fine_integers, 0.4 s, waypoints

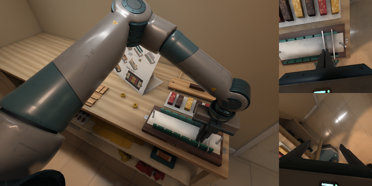R 432 -491 125, 0 0 -100, -87 -49 0, 128. L 428 -152 57, -1 0 -100, -19 -98 0, 3. Base. Camera 132 20 563, 67 20 -72, 29 -96 0
43167,-49103,12539,-27092,15846,46,12800,42811,-15182,5660,-31256,2945,86,275,0,0,0

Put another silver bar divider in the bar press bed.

43151,-49108,12544,-27091,15844,44,12800,42821,-15228,5369,-31230,3031,-72,1975,-37,3,0
